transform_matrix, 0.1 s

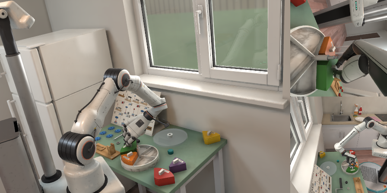R 400 394 102, -33 55 -77, -89 -46 5, 0, tips 21 50 176, 23 78 178, 9 63 89, -14 60 80, -31 59 72. Base. Camera -69 -1045 957, 37 86 -36, 88 -44 -15
matrix: 0.322 -0.888 -0.328 0.400 -0.703 -0.456 0.546 0.394 -0.634 0.055 -0.771 0.102; gripper: 0.000; thumb: 0.021 0.050 0.176; index: 0.023 0.078 0.178; middle: 0.009 0.063 0.089; ring: -0.014 0.060 0.080; little: -0.031 0.059 0.072
base: 0.000 0.000 0.000

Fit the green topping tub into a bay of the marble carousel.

matrix: 0.323 -0.888 -0.327 0.401 -0.703 -0.456 0.545 0.394 -0.633 0.054 -0.772 0.097; thumb: 0.022 0.066 0.171; index: 0.026 0.063 0.173
